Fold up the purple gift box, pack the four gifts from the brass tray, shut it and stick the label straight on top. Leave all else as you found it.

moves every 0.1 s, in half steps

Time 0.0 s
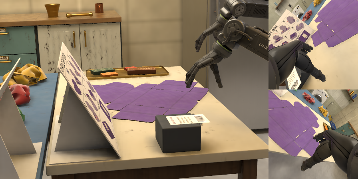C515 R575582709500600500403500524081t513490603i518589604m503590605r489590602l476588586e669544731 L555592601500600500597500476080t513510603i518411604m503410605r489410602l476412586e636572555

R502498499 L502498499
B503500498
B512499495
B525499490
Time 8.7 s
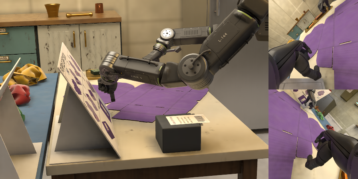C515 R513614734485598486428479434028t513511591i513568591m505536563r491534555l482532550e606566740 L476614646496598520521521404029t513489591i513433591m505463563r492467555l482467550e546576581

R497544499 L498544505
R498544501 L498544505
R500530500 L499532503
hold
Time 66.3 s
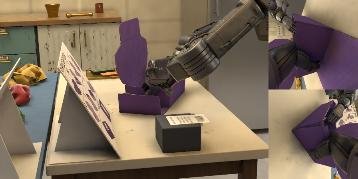C515 R530619708457588521465505406020t511530603i518563605m503563604r489564602l477566592e617555753 L506619653443579523462500407021t513478604i518444605m504445605r489444602l477442592e544562556

Rm500501500
Rt503512496i500498500
Rt503515495i500496500m500500499
Rt505525488i500490498m500496499
Rt506528485i500488498m500495499
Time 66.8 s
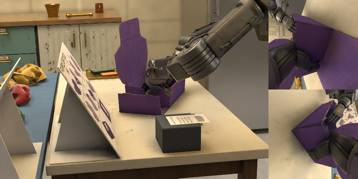C515 R530619708457588522465506407019t511530603i517561605m503563604r489564602l477566592e617555753 L506619653443579523462500407021t513478604i518444605m504445605r489444602l477442592e544562556

Rt506531484i500487497m500494499r500497500l500497500
R500528500500496504500m500495499
hold
Lt501500501
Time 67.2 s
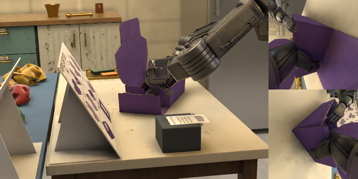C515 R530619708458588523464507407013t511532603i518558604m503558603r489562602l477563592e617555753 L506619653443579523462500407021t513478604i518444605m504445605r489444602l477442592e544562556

hold
R500528500498496505500
hold
hold
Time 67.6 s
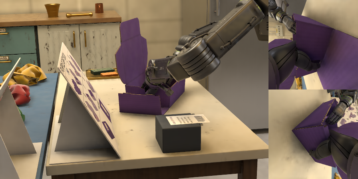C515 R530619708458587524464508407013t511532603i518557604m503557603r489562602l477563592e617555753 L506619653443579523462500407022t513479605i518444605m504445605r489444602l477442592e544562556

R499528498498494505500 Lt499500499
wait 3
Rt506526486i499493498m500499500
Rt504519492i499497499m500502501
R500528500t504515495i499500500m500503501
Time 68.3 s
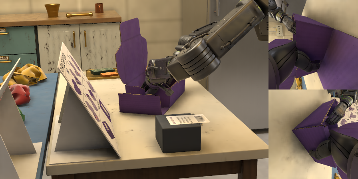C515 R530619708458587524464508407013t511532603i517557604m503558603r489562602l477563592e617555753 L506619653443579523462500407022t513479604i518444605m504445605r489444602l477442592e544562556

R500528500497496506500t503511496i500502500m500504501
Rt503509497i501502500 Lt500499500
R500528500497496506500t503508498i501503501m500503501
R501524502497496506500t503507498
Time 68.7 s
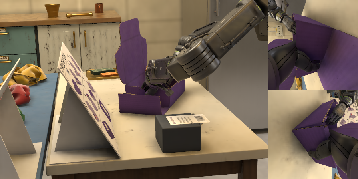C515 R530619708458588523464507407018t511530603i517560604m503561604r489562602l477563592e617555753 L506619653443579523462500407022t513479604i518444605m504445605r489444602l477442592e544562555

R501518502t503507498i500502500m500502500
R499512503t503506499 Lt499500500
R499508503i500501500
R501508502497498506500t502506499m500501500
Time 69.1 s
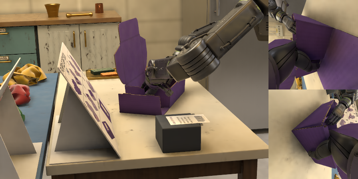C515 R530619708457588522465506406023t511529604i518564605m503563605r489562602l477563592e617555753 L506619653443579523462500407021t512478604i518444605m504445605r489444602l477442592e544562555

hold
Rt501505499
hold
R502510504
hold
Lt500500501
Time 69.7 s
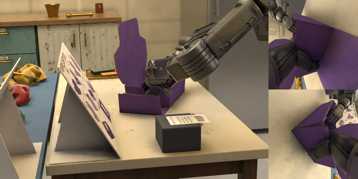C515 R530619708456587521465505406024t512528604i518565605m503564605r489562602l477563592e618555753 L506619653443579523462500407021t512478604i518444605m504445605r489444602l477442592e544562555

R502512504t502513495i500494499m500498500
R501514502499498503500t503525489i499488498m500494499 Lt501500500
R501516502t505533482i499483496m500492498
R501518502499498503500
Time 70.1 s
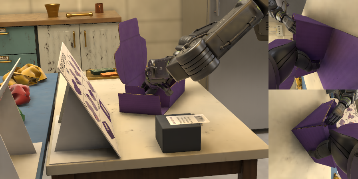C515 R530619708457587522464506407013t512531603i517556604m503558603r489562602l477563592e618555753 L506619653443579523462500407021t513479605i518444605m504445605r489444602l477442592e544562555

R503520501499496503500t505533482i500488497m500494499r500497500l500497500
R502522499i500490497
R502526499497494504500m500498500
R502528499
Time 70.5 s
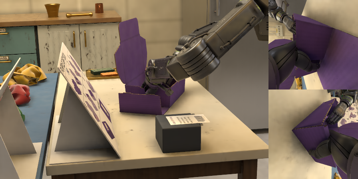C515 R530619708458587524464508407008t512532603i517553603m503554603r489559602l477561592e617555753 L506618653443579523462500407022t513479605i518444605m504445605r489444602l477442592e544562556

hold
R502528499497494506500
hold
hold
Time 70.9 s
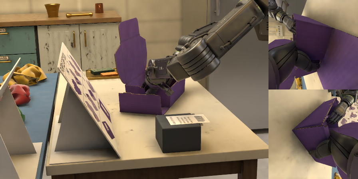C515 R530619708458587525463509407008t511533603i517552603m503554603r489559602l477561592e617556752 L506618653443579523462500407022t513479605i518444605m504445605r489444602l477442592e544562556

Ri500494498
hold
Rt506529484i500495498m500501500
Rt505525487i500497499m500502500 Lt499500500
Rt504523490i500499500
R502528499493494508500t504521491i499500500m500502501
Rt504519492i500501500m500502501
R500528500t504519492m500502501
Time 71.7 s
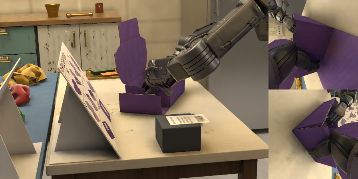C515 R530619708458587524464508407011t511531604i517554604m503556604r489559602l477561592e617556752 L506619653443579523462500407022t512479605i518444605m504445605r489444602l477442592e544562556

R500528500495494507500t504519492
Rt504518493
Ri500499500m500501500
Rt504518493 Lt501500500
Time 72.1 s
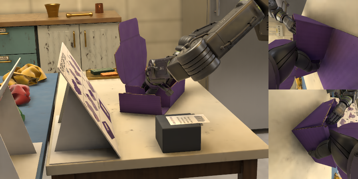C515 R530619708457587523464507407013t511531604i517556604m503558604r489559602l477561592e617556752 L506619653443579523462500407022t512479605i518444605m504445605r489444602l477442592e544562556

Ri500499500
Rt505526487i500495498m500498499
Rt506533482i500490497m500495499
Rt506533481
R500530500498494505500
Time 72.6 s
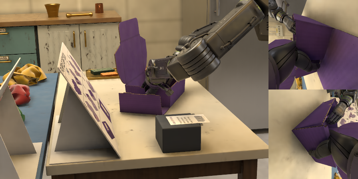C515 R530619708457587523464507407010t511532604i517553603m503555603r489559602l477561592e617556752 L506618653443579523462500407022t513479605i518444605m504445605r489444602l477442592e544562556

hold
hold
Rt506531482 Lt499500500
hold
R501530497497492506500
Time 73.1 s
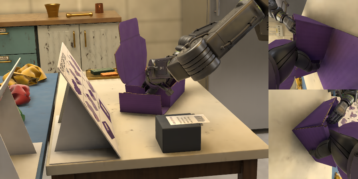C515 R530619708458587525463509407007t511533603i517551603m503553603r489559602l477561592e617556752 L507618653443579523462500407022t512479605i518444605m504445605r489444602l477442592e544562556

hold
hold
hold
Rt506528485i500498499m500501500
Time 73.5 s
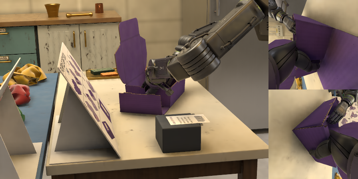C515 R530619708459587525464510407006t511533603i517550603m503553603r489559602l477561592e617556752 L506618653443579523462500407022t512479605i518444605m504445605r489444602l477442592e544562556

Rt504521491i500502501m500504501
R499530498493494508500t504516494i500505501m500505501
Rt503512495i500506501m500505501
R500530500t503510497i500505501m500504501 Lt501500500
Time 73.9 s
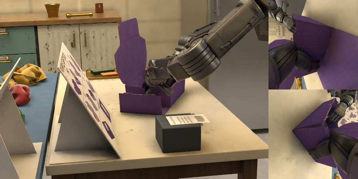C515 R530619708458587524464508407014t511531604i517557604m503559604r489559602l477561592e617556752 L506619653443579523462500407022t512479605i518444605m504445605r489444602l477442592e544562556

R501528502t503509498i500504501
R501524502t503508498i500503501m500502501
R501520502497496506500t503508498i500502500
R501514502t502507498i500502500m500501500
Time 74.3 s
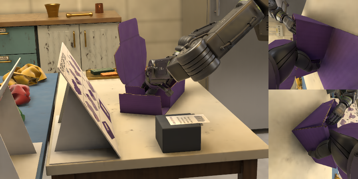C515 R530619708458588522465507407019t511529604i517561605m503561605r489559602l477561592e617556752 L506619653443579523462500407022t513479605i518444605m504445605r489444602l477442592e544562555

R501510502m500501500
Rt502506498 Lt499500500
hold
hold
R502512504498498505500t501506499
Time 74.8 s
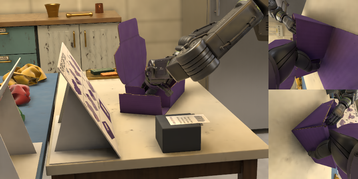C515 R530619708457587522465506406021t512529604i517562605m503562605r489559602l477561592e617555753 L506619653443579523462500407022t512479605i518444605m504445605r489444602l477442592e544562555

hold
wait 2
R502514504t502514495i500496499m500498499
R502516504t503526489i500489498m500495499
R502518504t505535481i500483496m500492498
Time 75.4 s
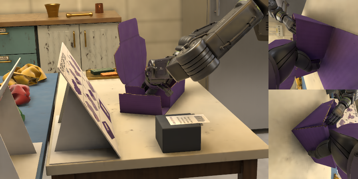C515 R530619708456587522465506407018t512530604i518560604m503560604r489559602l477561592e618555753 L506619653443579523462500407022t512479605i518444605m504445605r489444602l477442592e544562555

R503522501t506534481
R502524499499496503500t506535480i499488496m500494498r500498500l500498500
R502526499
R502528499
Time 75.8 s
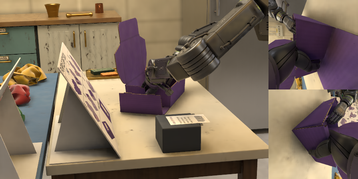C515 R530619708458587525463508407005t512533604i517549602m503552602r489557602l477559592e617556752 L506618653443579523462500407022t512479605i518444605m504445605r489444602l477442592e544562556

R502530499497494506500i500495498
hold
Lt501500500
hold
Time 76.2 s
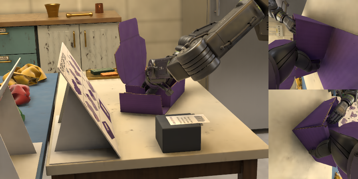C515 R530619708458587525463509407005t511533604i517550602m503552602r489557602l477559592e617556752 L506618653443579523462500407022t512479605i518444605m504445605r489444602l477442592e544562556

hold
Rt505527487i500499500m500502501
Rt504520491i500503501m500504502
Rt503516494i500505502m500505502 Lt500499500
Rt503513495i500505501m500505501
R500530500495494507500t503511497i500504501 Lt499499500
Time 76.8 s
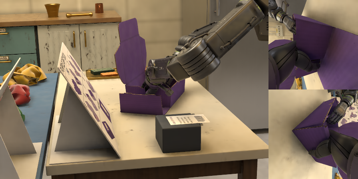C515 R530619708458588524464509407012t511531604i517555604m503556604r489557602l477559592e617556752 L506619653443579523462500407021t513479605i518444605m504445605r489444602l477442592e544562556

Rt503510497i500503501m500503501
R501524502t503509498i500503501
R501520502497496508500t503509497
R501514502497496508500t503508498i500501500
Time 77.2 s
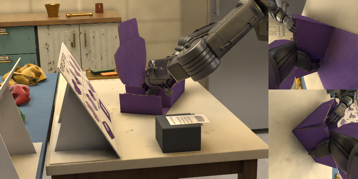C515 R530619708458588523465507407017t511530605i517559605m503559605r489557602l477559592e617556752 L506619653443579523462500407021t512478605i518444605m504445605r489444602l477442592e544562556

R501510502t502508498i500501500m500501500 Lt500501500
Rt502508498
Rt502508498
hold
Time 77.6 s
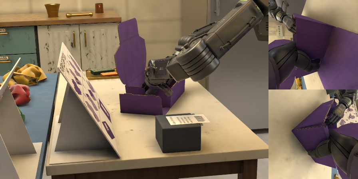C515 R530619708457587522465506406019t512529605i517561605m503560605r489557603l477559592e617556753 L506619653443579523462500407022t512479605i518444605m504445605r489444602l477442592e544562555

Rt501507498
hold
R504512503497498504500
hold
hold
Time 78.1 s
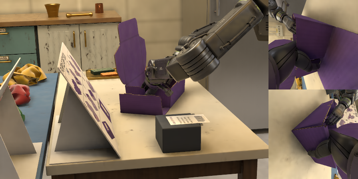C515 R530619708457587522465506406019t512529605i517561605m503560605r489557603l477559592e617555753 L506619653443579523462500407022t512479605i518444605m504445605r489444602l477442592e544562555

hold
R502514504t502516495i500496499m500498499r500498499
R502516504t503527488i500489497m500495498r500497499 Lt500499500
R502520504500498504500t506537479i500483495m501492497r500496499
R503522501 Lt501499500
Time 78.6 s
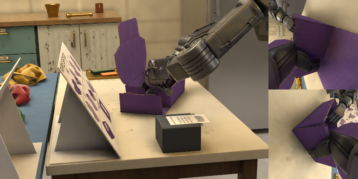C515 R530619708457587523464507407008t512532604i517552603m504554603r489554602l477559592e617556753 L506618653443579523462500407022t512479605i518444605m504445605r489444602l477442592e544562555

R502524499t506535479m500495499r500497499l500499500
R502526499t506534480m500498500r500499500e499504498
R502528499496494505500r500501500
R502530499
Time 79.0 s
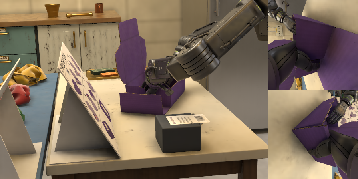C515 R530619708458587525463509407005t512533604i517549602m504551602r489553601l477558592e617555753 L506618653443579523462500407021t513479605i518444605m504445605r489444602l477442592e544562556

hold
R502530499497492506500r500499500
hold
Lt499500500
Rr500501500
hold
R502528499
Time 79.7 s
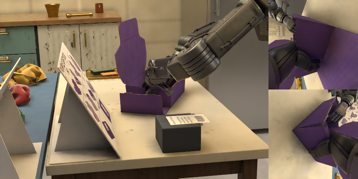C515 R530619708458587525464509407005t511533604i517549602m504551602r489554601l477558592e616555753 L506618653443579523462500407021t512479605i518444605m504445605r489444602l477442592e544562556

R502526499495494507500r500499500
R502522499
R502520499
R502518499r500501500 Lt500501500
R502516499
R502514499
Rr500499500
hold
Lt501499500
Rr500501500
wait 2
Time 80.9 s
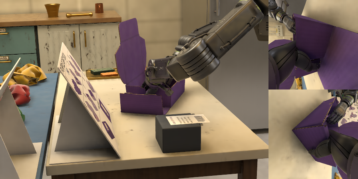C515 R530619708458587525464509407005t512533604i517550603m504552602r489554601l477558592e617555753 L506619653443579523462500407022t513479605i518444605m504445605r489444602l477442592e544562555

R501518497r500499500
R501520497
R503524496
R504526498r500501500
R502528499r500502500 Lt499500500
R502530499
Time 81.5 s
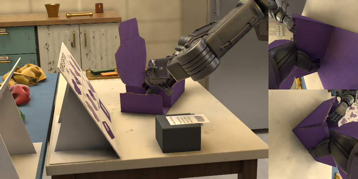C515 R530619708458587525463509407005t512533604i517550603m504552602r489554601l477558592e617555753 L506618653443579523462500407022t513479605i518444605m504445605r489444602l477442592e544562556

Rr500499500
R502530499r501497499
hold
Rr501500500
Rr500501501
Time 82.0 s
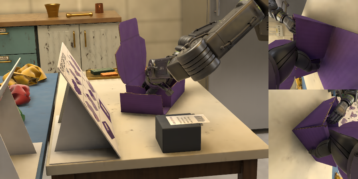C515 R530619708459588525463509407005t511533604i517550603m504552602r490553602l477558592e616555753 L506618653443579523462500407022t512479605i518444605m504445605r489444602l477442592e544562556

Lt500499500
Rt505527486i500498499m500501501r499501500
Rt504522490i500501500m500503501r499502500
Rt503518493i500503501m500504502
R502530499t503515494i500504501m500504501r500501500
Rt503514495i500503501 Lt501500500
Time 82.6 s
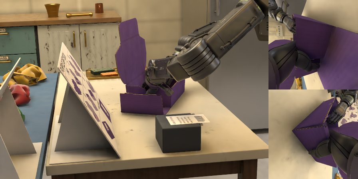C515 R530620708458588524464508407011t511532604i517554604m504556604r489555601l477558592e616555753 L506619653443579523462500407021t512478605i518444605m504445605r489444602l477442592e544562556

Rt503513496i500503501m500502501
Rt503512496m500502500
Rt503512496i500502500
R501530502497496508500t503511497i500501500 Lt500501500
